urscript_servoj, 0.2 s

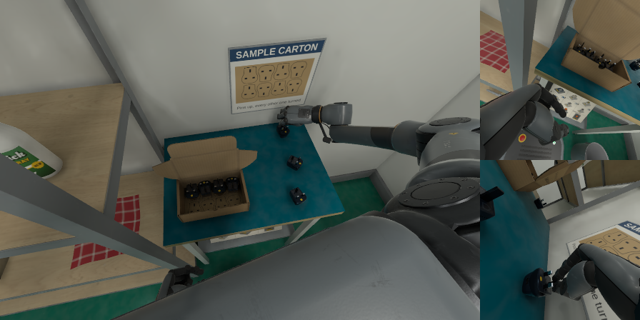R joints 30 66 -72 61 14 43 17, 605 -396 860, 59 13 -80, 29 89 36, 0, tips 16 37 124, 24 51 125, 6 44 75, -13 40 66. L joints -58 27 -33 131 22 -29 52, 189 68 819, -6 -83 -55, -85 -24 47, 4, tips 17 -32 123, 25 -61 125, 6 -44 75, -13 -40 67. Torso joints 749. Base. Head -21 57. Camera 115 -25 1491, 51 -19 -84, -35 -94 0
servoj([0.5207, 1.1599, -1.2600, 1.0666, 0.2408, 0.7522, 0.3011]) # right
rq_move(255) # right
set_thumb([0.016, 0.037, 0.124]) # right
set_index([0.024, 0.051, 0.125]) # right
set_middle([0.006, 0.044, 0.075]) # right
set_ring([-0.013, 0.040, 0.066]) # right
servoj([-1.0161, 0.4782, -0.5822, 2.2888, 0.3836, -0.5087, 0.9012]) # left
rq_move(244) # left
set_thumb([0.017, -0.032, 0.123]) # left
set_index([0.025, -0.061, 0.125]) # left
set_middle([0.006, -0.044, 0.075]) # left
set_ring([-0.013, -0.040, 0.067]) # left
set_torso([0.749])
set_base([0.000, 0.000, 0.0000])
set_head([-0.3620, 0.9987])

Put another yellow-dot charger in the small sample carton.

servoj([0.5213, 1.1582, -1.2611, 1.0636, 0.2407, 0.7533, 0.3014]) # right
set_thumb([0.017, 0.043, 0.122]) # right
set_index([0.024, 0.048, 0.123]) # right
set_middle([0.006, 0.044, 0.072]) # right
set_ring([-0.013, 0.040, 0.063]) # right
rq_move(243) # left
set_thumb([0.017, -0.031, 0.124]) # left
set_head([-0.3597, 0.9980])
